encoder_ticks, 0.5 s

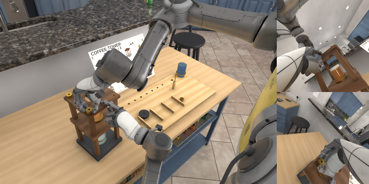R joints 92 22 -92 105 49 -73 99, 606 142 322, 0 0 -100, 97 23 0, 22, tips 16 32 134, 27 70 135, 6 70 134, -11 47 60. L joints 18 29 -64 105 -72 -73 98, 568 90 250, 87 6 -49, -49 -5 -87, 0, tips 27 -85 102, 31 -119 131, 5 -44 70, -11 -40 63. Torso joints 862. Base. Camera 186 463 836, 42 -64 -65, -83 -56 2
3090,2303,997,3238,2606,1222,3179,22,16,32,134,27,70,135,6,70,134,-11,47,60,2251,2382,1315,3247,1234,1216,3159,0,27,-85,102,31,-119,131,5,-44,70,-11,-40,63,862,0,0,2048

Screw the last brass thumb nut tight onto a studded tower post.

3097,2305,998,3238,2615,1223,3177,36,14,24,134,26,77,135,6,76,135,-11,45,70,2251,2382,1315,3250,1247,1218,3147,0,28,-85,102,29,-99,136,6,-43,69,-11,-40,64,859,0,0,2048
